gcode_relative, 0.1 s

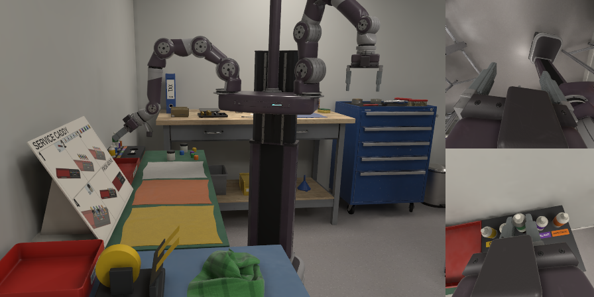R 283 -662 101, 34 -71 -62, -90 -43 1, 26. L 201 403 355, 0 1 -100, -1 -100 -1, 94. Base. Camera 1664 392 431, -91 -34 -22, -35 94 1

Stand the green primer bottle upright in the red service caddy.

T1 G91 G1 X-0.7 Y-0.3 Z-0.9 A0.0 B0.0 C0.0 S18.3
